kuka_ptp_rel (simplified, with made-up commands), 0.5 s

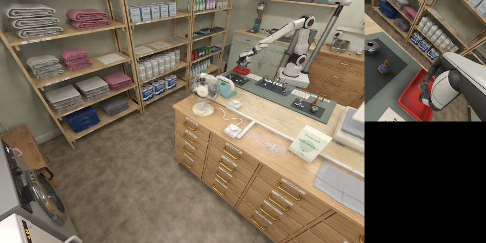R joints 54 10 111 -56 46 64, 336 -519 927, 0 -1 -100, -18 -98 1, 0, tips 24 53 154, 26 78 157, 9 64 89, -15 60 80, -31 59 73. Torso joints 436. Base. Camera 2167 -426 1662, -69 -29 -66, -40 91 2

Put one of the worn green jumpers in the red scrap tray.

PTP_REL {A1 -1.61, A2 3.82, A3 -0.73, A4 -4.56, A5 4.43, A6 10.67}
